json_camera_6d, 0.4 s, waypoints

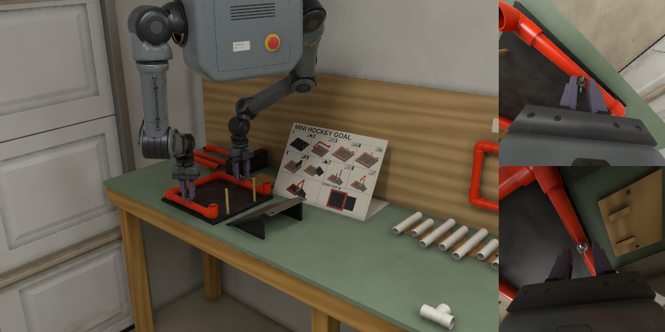R -33 35 2175, 4 93 36, 86 -21 45, 38. L -231 110 1998, 5 93 36, -97 -4 22, 21. Base. Camera 873, -4 -93 -36
{"right": {"position": [-0.033, 0.035, 2.175], "rotation": [-0.501, -0.295, 0.814, 0.865, -0.213, 0.455], "gripper": 0.038}, "left": {"position": [-0.231, 0.110, 1.998], "rotation": [-0.222, 0.359, -0.907, -0.974, -0.037, 0.223], "gripper": 0.021}, "base": [0.000, 0.000, 0.000]}

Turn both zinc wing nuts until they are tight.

{"right": {"position": [-0.033, 0.035, 2.175], "rotation": [-0.443, -0.308, 0.842, 0.896, -0.193, 0.401], "gripper": 0.001}, "left": {"position": [-0.231, 0.109, 1.998], "rotation": [-0.288, 0.356, -0.889, -0.957, -0.072, 0.281], "gripper": 0.001}, "base": [0.000, 0.000, 0.000]}
